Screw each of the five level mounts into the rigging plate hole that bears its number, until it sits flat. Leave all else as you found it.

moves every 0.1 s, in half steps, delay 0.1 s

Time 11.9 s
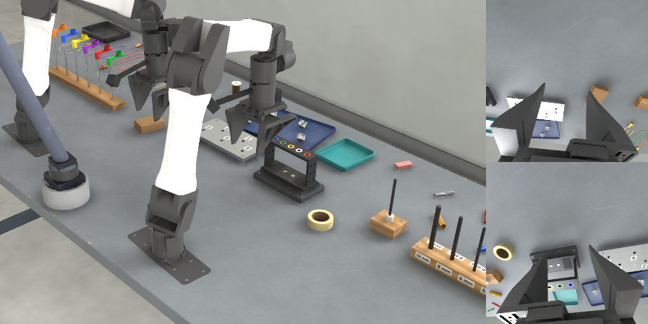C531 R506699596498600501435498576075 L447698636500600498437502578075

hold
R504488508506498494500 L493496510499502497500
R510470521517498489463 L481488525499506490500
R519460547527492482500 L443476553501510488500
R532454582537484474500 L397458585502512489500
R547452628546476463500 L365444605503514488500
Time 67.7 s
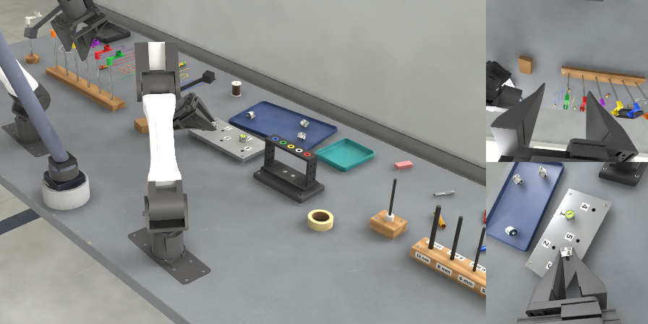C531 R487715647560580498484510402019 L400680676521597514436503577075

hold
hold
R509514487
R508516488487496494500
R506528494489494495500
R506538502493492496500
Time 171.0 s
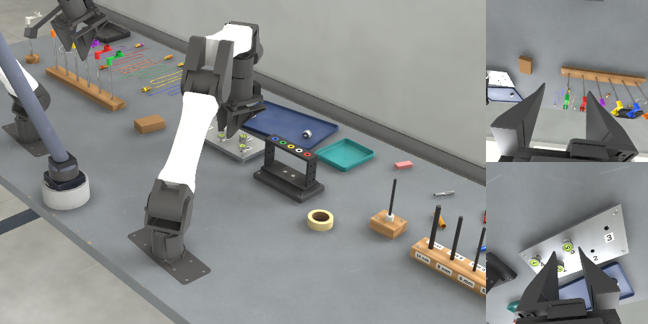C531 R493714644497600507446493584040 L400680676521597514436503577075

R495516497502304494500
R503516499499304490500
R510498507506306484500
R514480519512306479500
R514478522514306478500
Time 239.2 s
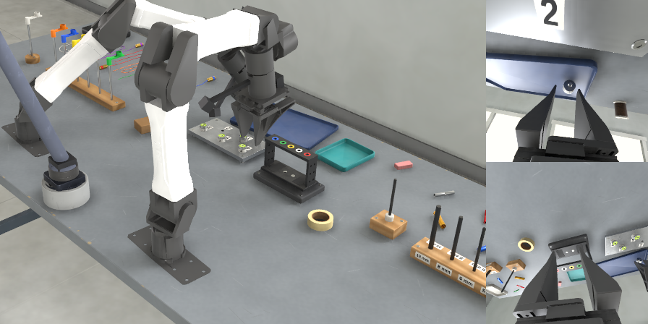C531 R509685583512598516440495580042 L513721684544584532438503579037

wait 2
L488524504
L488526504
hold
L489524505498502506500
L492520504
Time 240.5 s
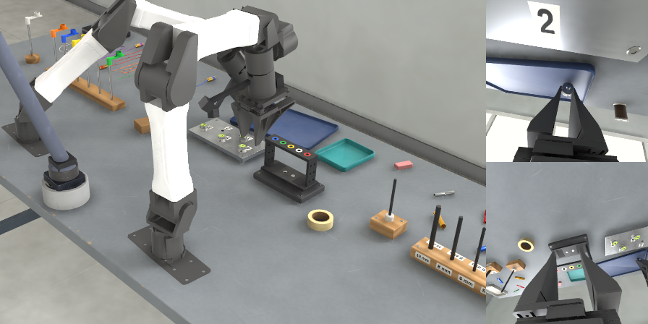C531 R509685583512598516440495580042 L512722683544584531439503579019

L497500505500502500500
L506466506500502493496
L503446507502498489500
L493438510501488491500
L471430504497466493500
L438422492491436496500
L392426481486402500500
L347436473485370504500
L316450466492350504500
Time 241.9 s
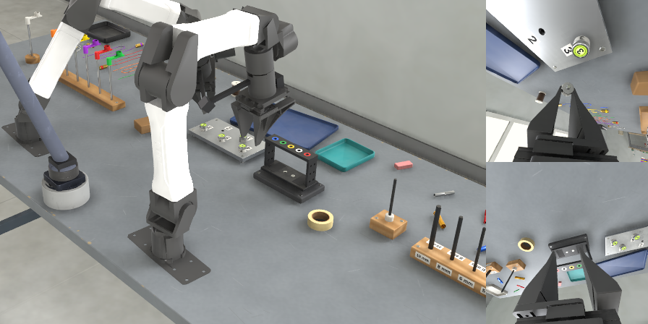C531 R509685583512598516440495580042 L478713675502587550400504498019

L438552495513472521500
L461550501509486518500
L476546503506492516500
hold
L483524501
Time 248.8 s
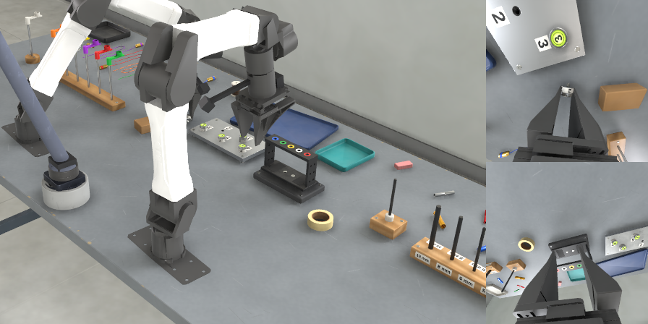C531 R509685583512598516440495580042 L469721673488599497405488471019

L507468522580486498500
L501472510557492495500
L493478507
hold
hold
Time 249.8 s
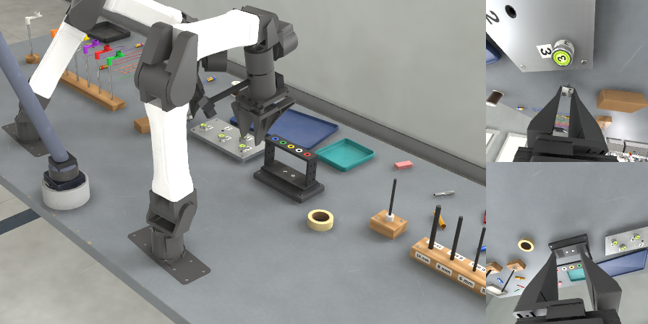C531 R509685583513598516440495580042 L469720673483590539407498463019

L507498507508492488500
L510494507507494490500
hold
L510490507507496490510
L510490507506496492505
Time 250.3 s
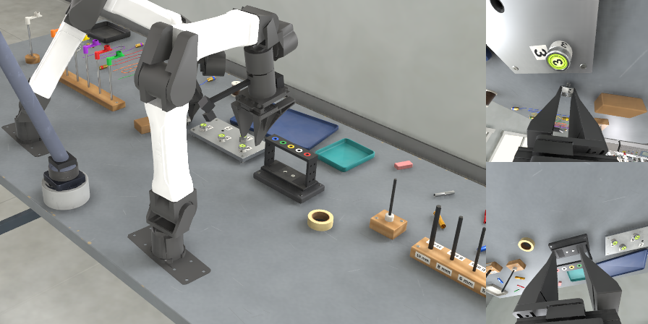C531 R509685583513598516440495580042 L468722674481590540409499459019

hold
L508490506506498492500
L508490506506498492518
hold
hold
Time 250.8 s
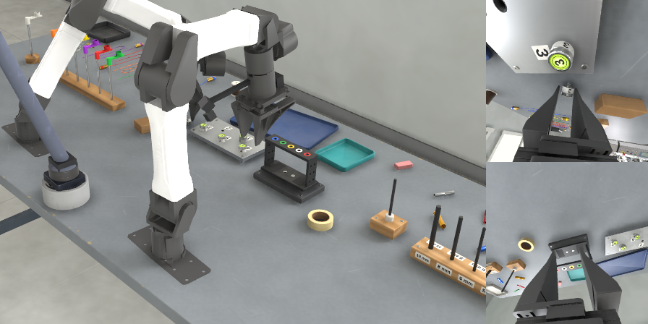C531 R509685583513598516440495580042 L468722674482590540409500459037

hold
L506490502502498494500
L500496493482502498500
L495502482460504502500
L496502473436506498500
L502498475417508490500
L515494481410508476500
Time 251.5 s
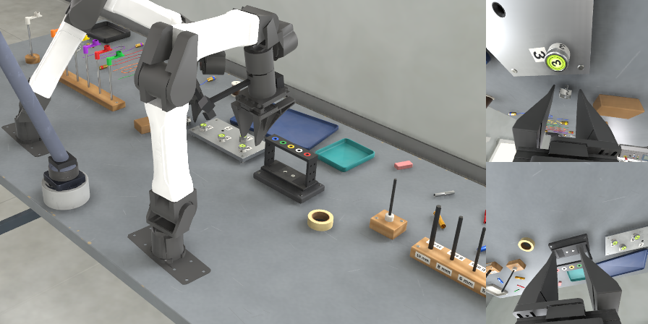C531 R509685583513598516440495580042 L467723673481593530409495459042

L527492482409510463500
L532488481411510453500
L531482482413512447500
L519476482412510448500
L510468485410508452500
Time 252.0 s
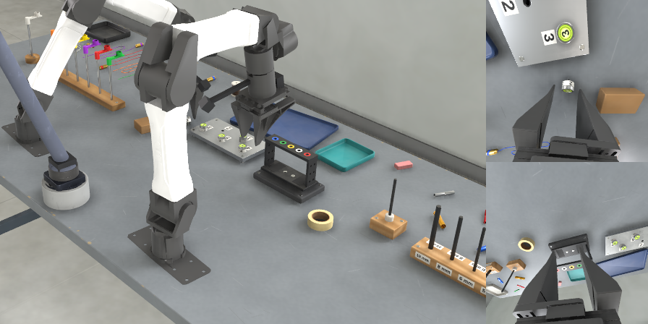C531 R509685583513598516440495580042 L468721674496599484408491462042

L506472494415502455500
L504482505423498461500
L502490511439496469500
L501494513457496478500
L503494507
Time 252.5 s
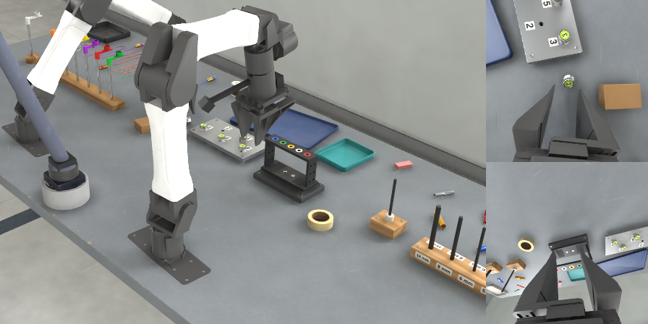C531 R509685583513598516440495580042 L468718676518581445407496463042

hold
L504492498490500493500
L503494499492500497500
hold
hold
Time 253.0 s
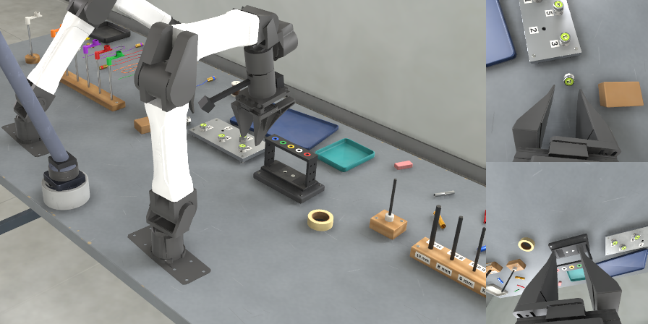C531 R509685583513598516440495580042 L469718677524575438407498462042

L511512491497500498500
L518524481
L522528474495500497500
L521532468495500497500
L515532467
L507530471493500503500
L505524482493500503500
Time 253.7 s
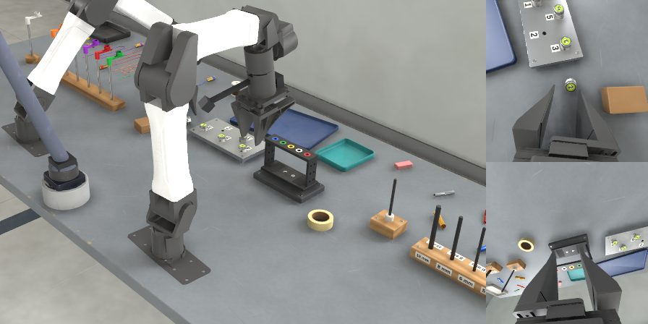C531 R509685583513598516440495580042 L471719674524574438407500464042

hold
hold
L504520491494494506500
L507518490493492510500
L505520489
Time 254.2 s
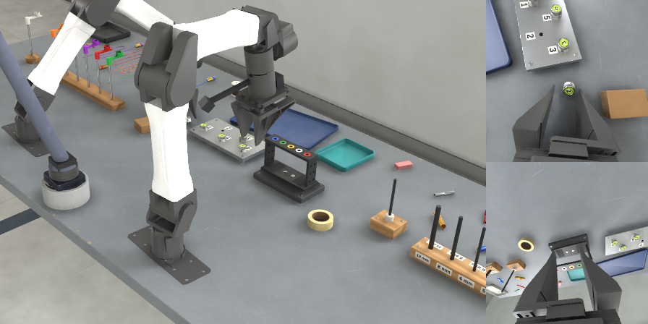C531 R509685583513598516440495580042 L471720673524574437407499464042

L502520487492494509500
L502520487493496507500
hold
hold
L494524491503510499500
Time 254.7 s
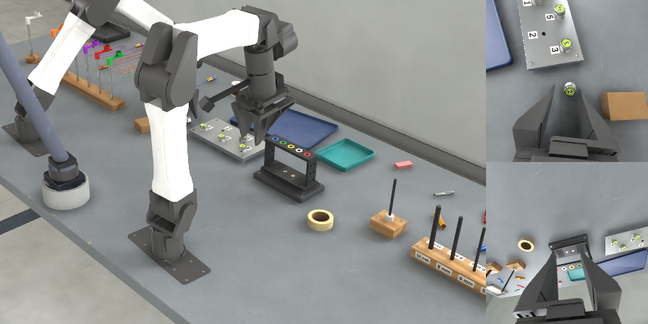C531 R509685583513598516440495580042 L471720673523574437408496461042

L490528493510520492500
L488530492513522492500
L490530493512520493500
L493526493
hold
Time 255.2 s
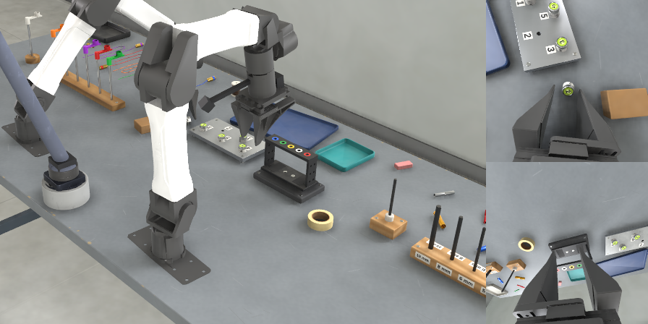C531 R509685583513598516440495580042 L470720672522575438406500466042

hold
L494524494507510497472
hold
hold
hold
L496522495504508501500
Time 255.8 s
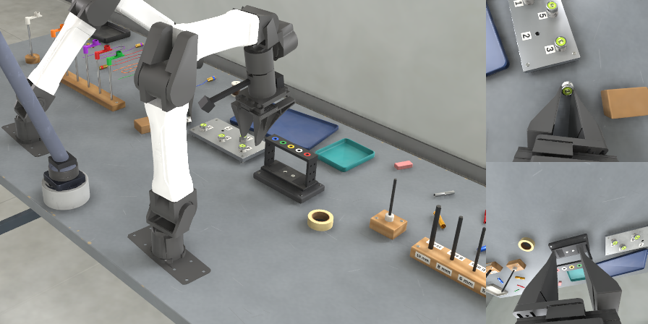C531 R509685583513598516440495580042 L470721672522576438405501468019

L496522495504508501493
L497510498506506499500
L502488504509504494504
L506470509512500493500
L509460511513496494500
L514448512521490504500
L517440507530484523500
L528452494547478546500
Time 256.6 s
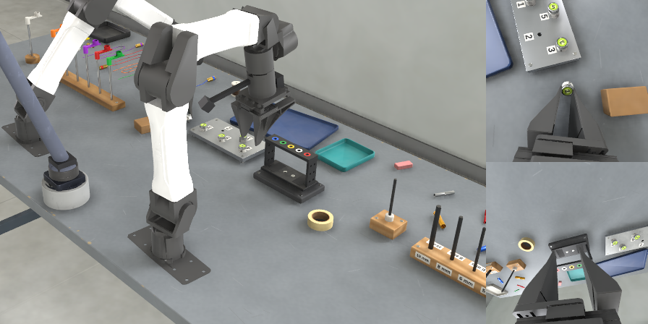C531 R509685583513598516440495580042 L471719673523578442406502466019

L546476478562474566500
L563490460577470568500
L574496451587466561500
L571506449583466546500
L556520453569472534500
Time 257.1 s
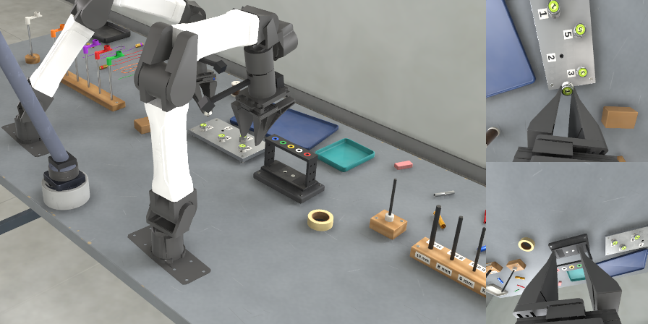C531 R509685583513598516440495580042 L485711665507597476410495458019

L534530467548478525500
L513532484530484520500
L499528502516488516500
hold
hold
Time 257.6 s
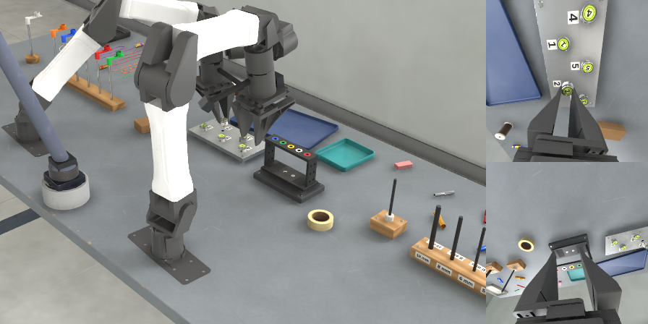C531 R509685583513598516440495580042 L492713657499600498413498450019

hold
hold
L498514511506492506500
L499516516508490506500
L499520516
L497522515507492507500
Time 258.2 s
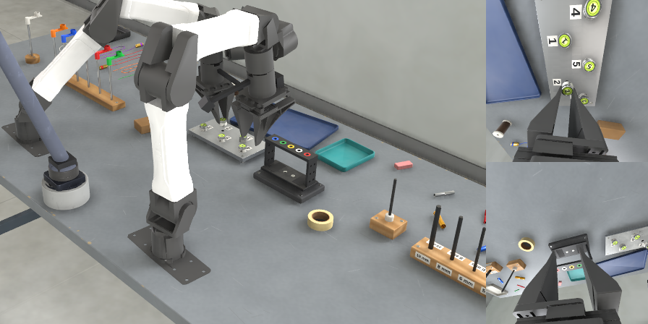C531 R509685583513598516440495580042 L492714658498600500414498449019

L497526512504494508500
L496530509503494509500
L494534508
L493532507502496511500
L494532506
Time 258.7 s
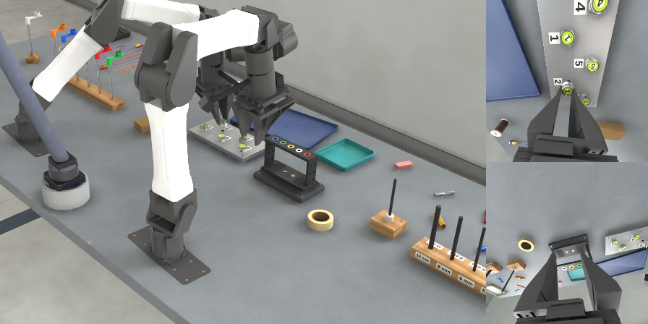C531 R509685583513598516440495580042 L492716659496600502415498447019

L493534507502496511500
L487540506501496513500
L481544507502496516500
L479544506
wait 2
L477532509497542512500
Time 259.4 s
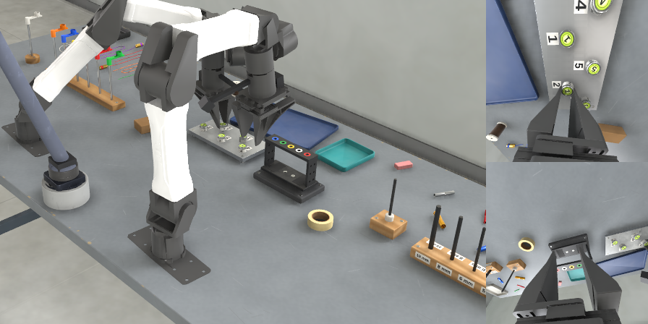C531 R509685583513598516440495580042 L492718659495600501416496447019

L473524511493586507500
L476522515492630502500
L478522519495660497500
L479524517501678498500
L482524512509690497500
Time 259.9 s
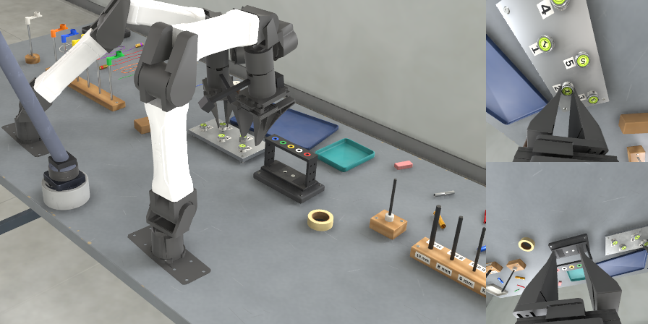C531 R509685583513598516440495580042 L492718659499600500400499492019

L491522506508696491500
L503518502508698484500
L516516506506696480500
L527510506505696474500
L527492506503694473500
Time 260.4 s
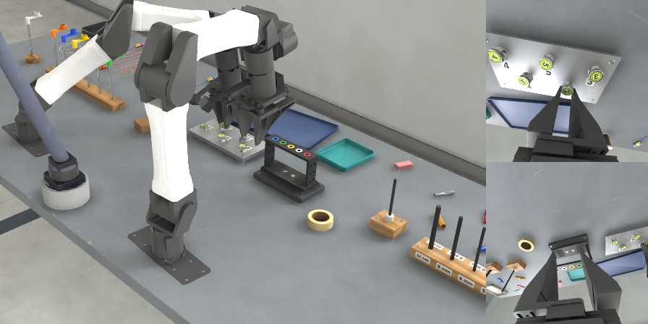C531 R509685583513598516440495580042 L491720658507600500443504582020

L523478506504694476500
L509486504506694484500
L503490502508694488500
L508492506514692490500
L516492508519692489500
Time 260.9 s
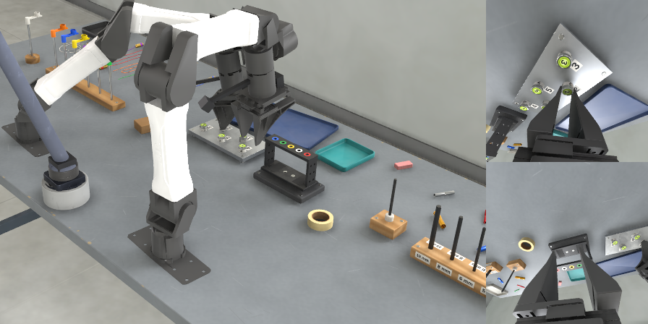C531 R509685583513598516440495580042 L494717657513598489542504591019

L516494516531692494500
L516494520539694499500
L511498512539696502500
L504502508535690504500
L494506516528650509500
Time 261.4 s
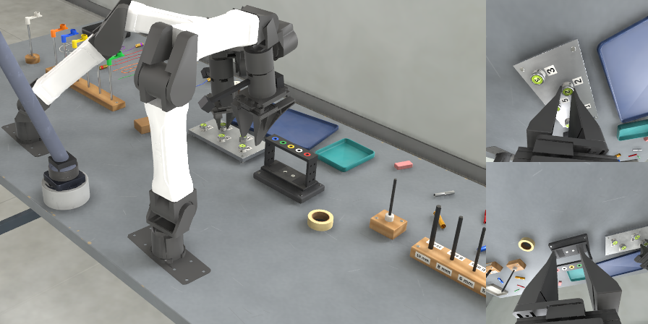C531 R509685583513598516440495580042 L496714657506599491599495510020

L482510527518600512521
L479508527
L484504523509530508500
L494490520
L496484517506500499500
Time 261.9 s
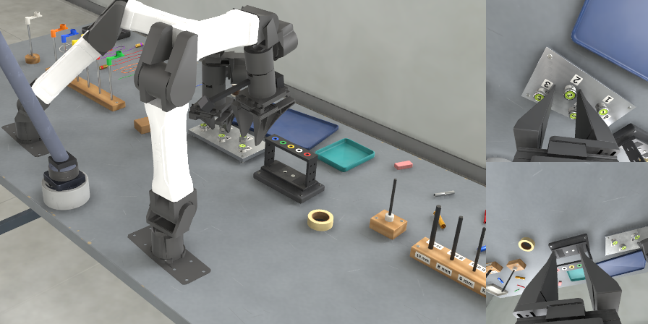C531 R509685583513598516440495580042 L493718659497600498592502460041

L488492504506460502500
L479502491504414505500
L484500487496370502500
L483514486485338504500
L482524488479320506500
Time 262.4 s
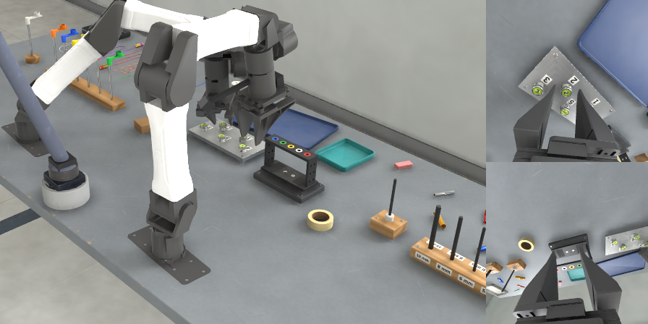C531 R509685583513598516440495580042 L493716659499600497599500490041

L486518493479312503500
L500508507486306496500
L514502519494304491500
L523506516498304489500
L529508510502304489500
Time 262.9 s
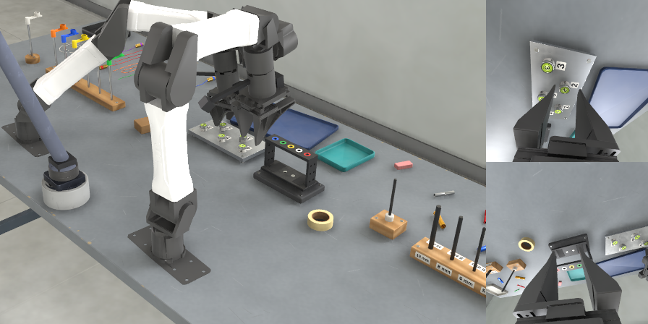C531 R509685583513598516440495580042 L491717660506599492562503579041

L521494504502304489500
L510478499501304491500
L500480500499304497500
L487488498494304506500
L497476501492304504500
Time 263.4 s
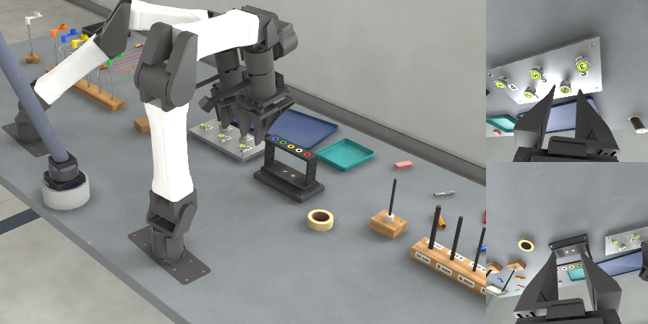C531 R509685583513598516440495580042 L492717659512599503462502593041

L500474500486304507500
L501472498478304512500
L504470498471302514500
L508472506475300512500
L511476509483308511500
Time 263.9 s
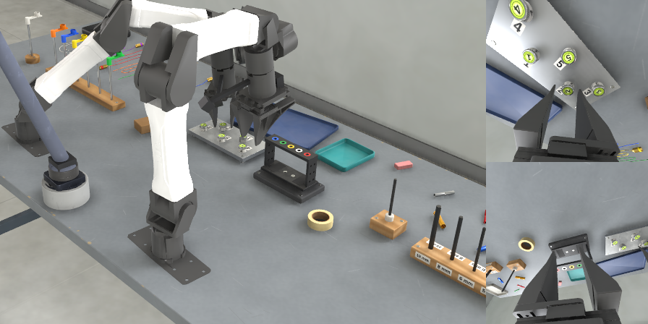C531 R509685583513598516440495580042 L493717659503600502401503512041

L508478503493350507500
L504478491501402503500
L503476488504444498500
L507472490
hold
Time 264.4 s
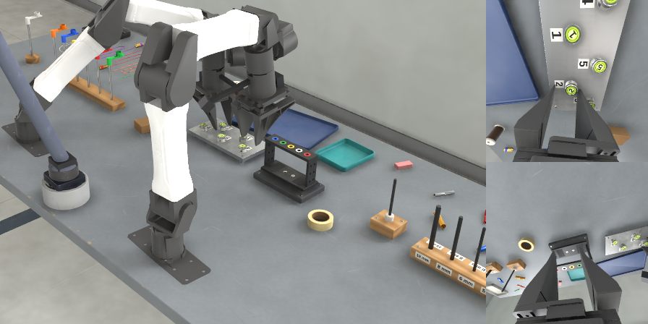C531 R509685583513598516440495580042 L492718659496600498417495445041

hold
L501490488496502499500
L494504479488512504500
L494506477485514504500
hold
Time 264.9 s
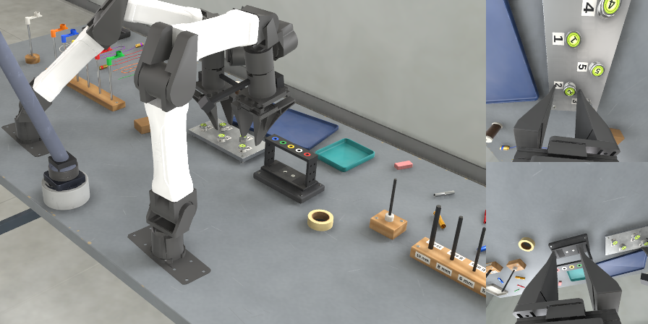C531 R509685583513598516440495580042 L493718658496600497418495443041

L495508482
L497510486492508504500
hold
hold
L494512491494504506476
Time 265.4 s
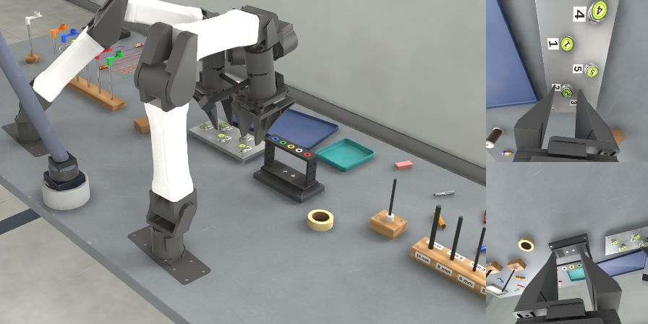C531 R509685583513598516440495580042 L493717657496600494416494447041

hold
hold
hold
L493512493495512504500
L487510498493548500496
L479510506492592494500
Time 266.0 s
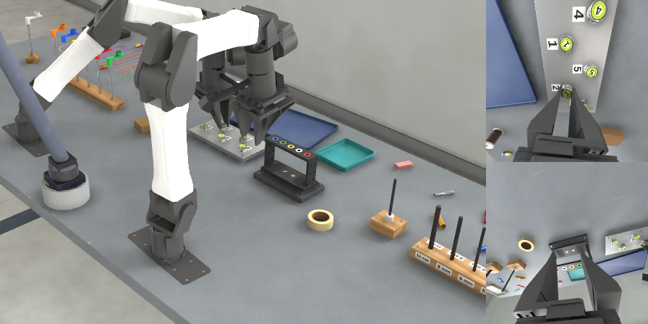C531 R509685583513598516440495580042 L493717657496600494416493447019

L486514514505634489500
L493518522517662485500
L496520521527678485500
L497520519533688486500
L500520522534692489500
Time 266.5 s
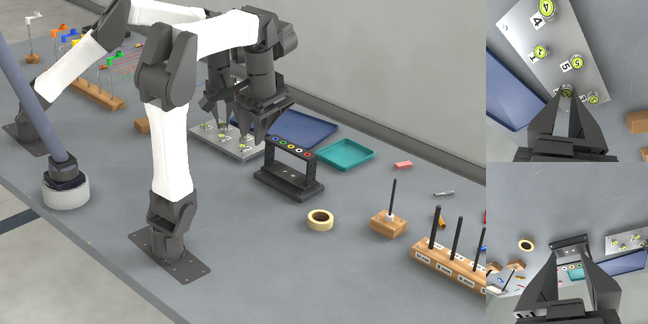C531 R509685583513598516440495580042 L493717657502600497400502505020

L504518519529694488500
L507512514521694487500
L509506508512692486500
L506496506509692489500
L504488505507692493500
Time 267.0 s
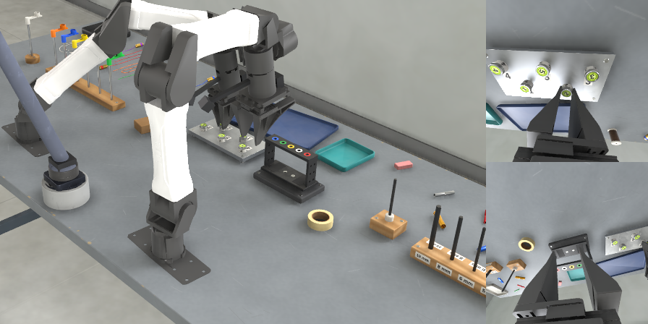C531 R509685583513598516440495580042 L492717657512599502454503589019

L505502503507692497500
L506514506508694503500
L506502513516692508500
L506486521525692509500
L505482518530694513500
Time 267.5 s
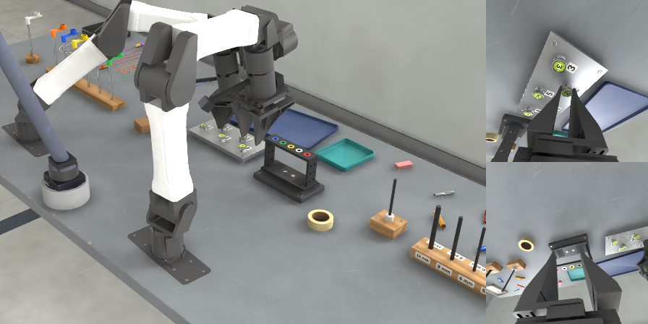C531 R509685583513598516440495580042 L493717658511599493552500585019

L507484512532694514500
L518490502528696512500
L526494498521688509500
L513500502510646507500
L506498509501598503521
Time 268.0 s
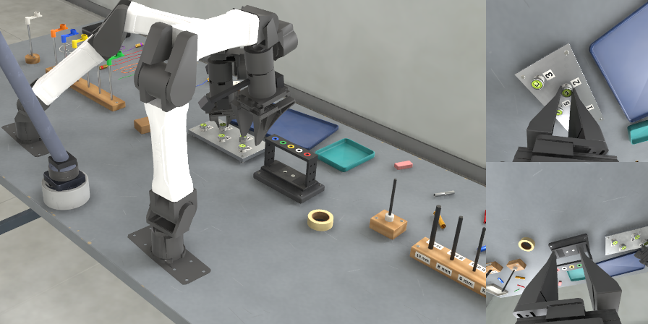C531 R509685583513598516440495580042 L494715658502600500600498498020

L502498511497558498500
hold
hold
L518472505499502487500
L506482499503460492500
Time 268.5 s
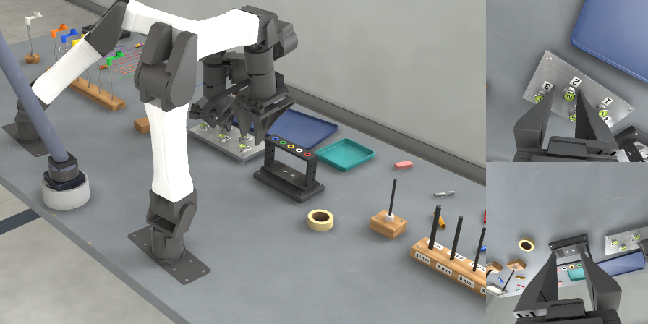C531 R509685583513598516440495580042 L492719659494600500591505459041

L493496493506414499500
L499502487499370494500
L507510483488340489500
L501520481478322490500
L496520485472312491500
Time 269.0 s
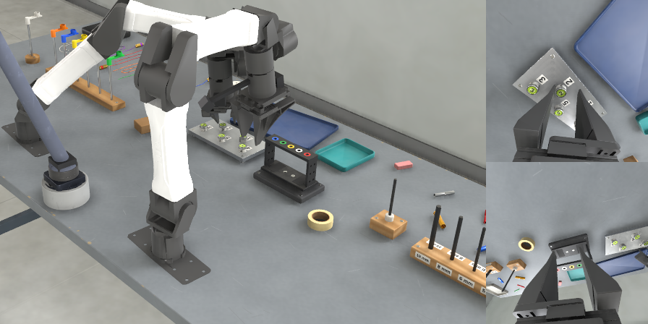C531 R509685583513598516440495580042 L494717660500600499600500498041

L505512489476308489500
L513504499482304488500
L517504507489302488500
L519506508496304488500
L514504504498304492500
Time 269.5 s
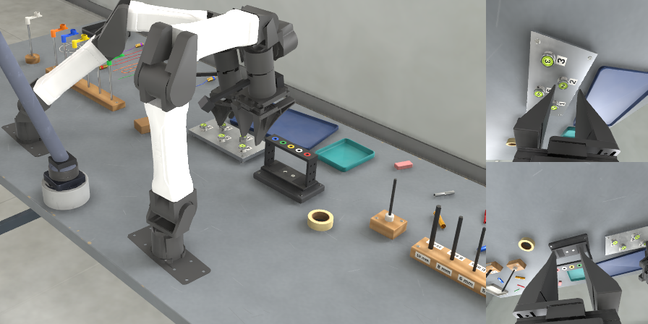C531 R509685583513598516440495580042 L492716659510599494553500585041

L508500503498306496500
L497506501497304505500
L488512499493304510500
L492496497489304509500
L489488495482304512500
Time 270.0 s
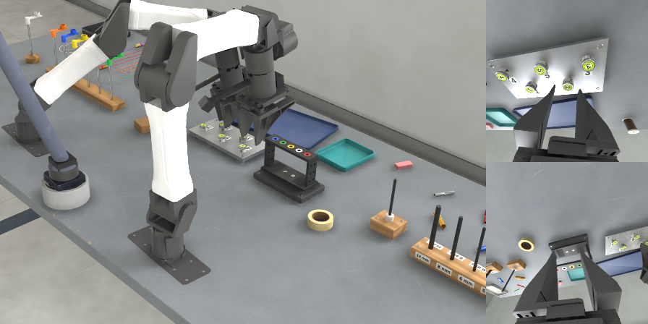C531 R509685583513598516440495580042 L494715659515599504453503588041

L488484492472304517500
L497476493470304516500
L505472503474300514500
L509472511482308512500
L509474504493350507500
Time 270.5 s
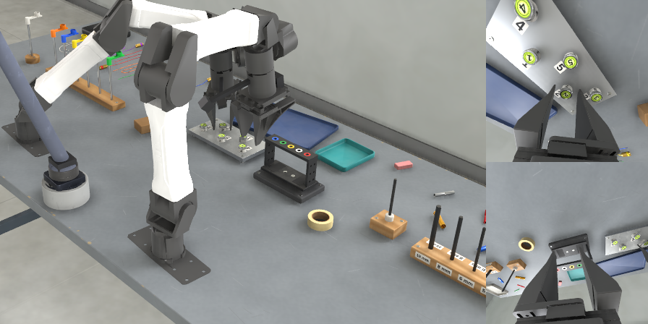C531 R509685583513598516440495580042 L493718658501600501400501502041

L506476494502400501500
L502476489504444498500
L504476491505470496500
hold
hold
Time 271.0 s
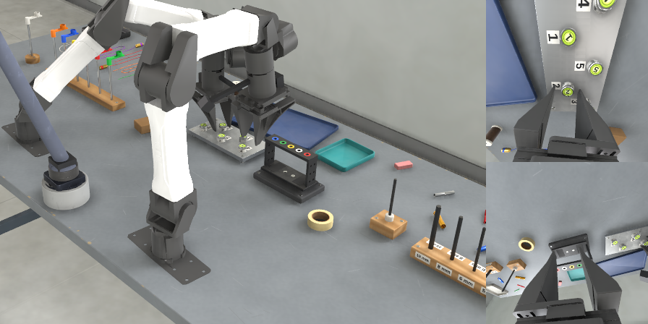C531 R509685583513598516440495580042 L492719658495600498417494444041

L513468499504494491476
hold
hold
hold
L509472501504504491500
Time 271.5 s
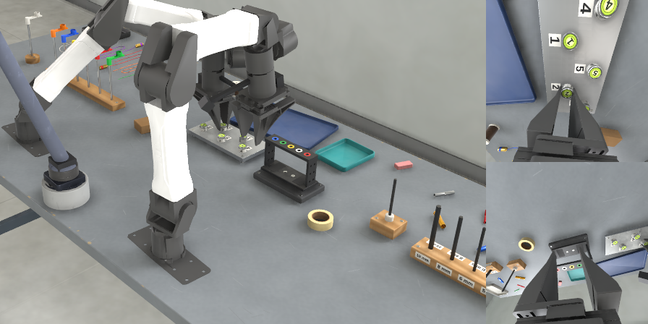C531 R509685583513598516440495580042 L492718657495600498419494442019

L498488503497538493496
L486506510491578496500
L481512521495616497500
L481514525504646498500
L483514522512662496500
L486510514518674495500
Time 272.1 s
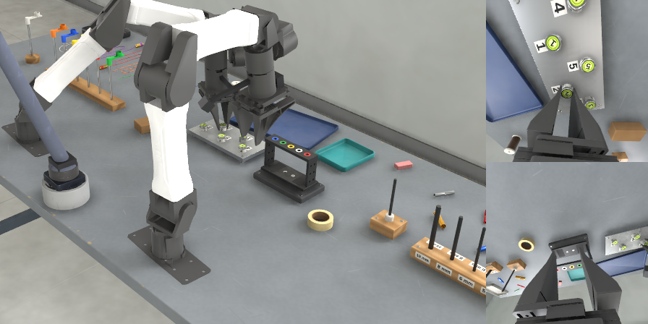C531 R509685583513598516440495580042 L492719658496600498403496474020

L491508511519680493500
L495508511517682492505
L504506508511682488500
L516498501504682483500
L524478499502682475500
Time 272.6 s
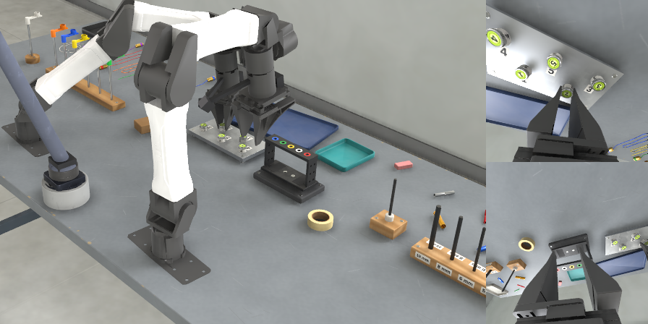C531 R509685583513598516440495580042 L491721658502600503422500563020

L532462499500682471500
L521480497496680481500
L505506496497678493500
L506500494504678493500
L512484496509678489500
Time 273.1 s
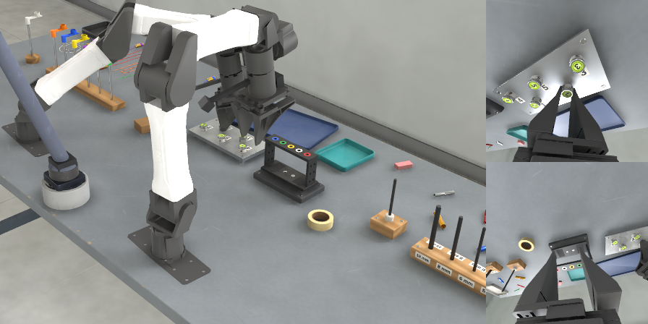C531 R509685583513598516440495580042 L493718657512599495508504600019

L508482503518680495500
L503484509525680502500
L507490507533682505500
L511494502534682506500
L511496495529684507500
